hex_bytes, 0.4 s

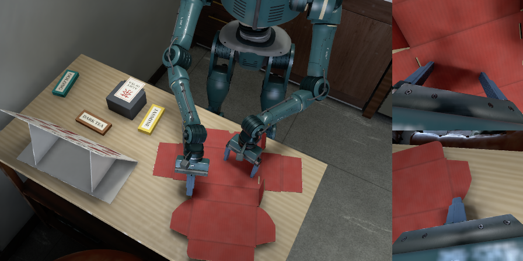R -9 1250 618, -9 80 -60, -99 -1 13, 0. L 175 1298 747, -13 98 -17, -79 0 61, 107. Base. Camera 1314, 1 82 57, 100 -1 0

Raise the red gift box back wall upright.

72E81462D7FC6CF80AFFF80080080080080080004B800800800
